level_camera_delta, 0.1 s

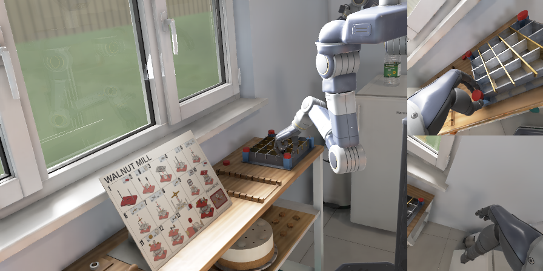R 580 284 1881, 0 100 0, -65 0 76, 96, tips 15 -12 123, 21 106 124, 4 106 125, -13 107 122, -28 104 102. L 275 642 1509, 1 100 0, 89 -1 -46, 22, tips 17 -28 125, 24 -65 126, 6 -66 126, -10 -43 56, -22 -42 51. Base. Camera 706, -3 33 94, 99 10 0

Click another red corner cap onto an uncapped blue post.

R500500499 L500495500500500500503t500503500i500497500m500497500r500501500l500500500 B500500500
